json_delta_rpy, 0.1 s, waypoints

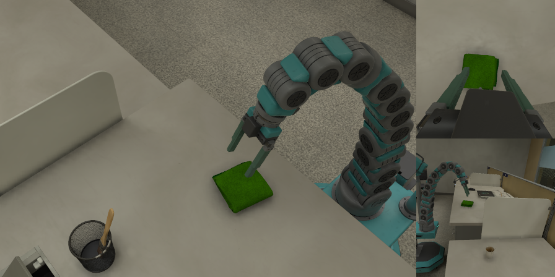R 494 -173 968, 37 -10 -92, -21 -98 2, 70. Camera 944 204 1851, -40 -43 -81, -75 66 1

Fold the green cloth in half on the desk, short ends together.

{"arm": {"position": {"x": 2.6, "y": -11.2, "z": -15.5}, "rotation": {"roll": -0.3, "pitch": 0.2, "yaw": 0.0}, "grip": 0.69}}
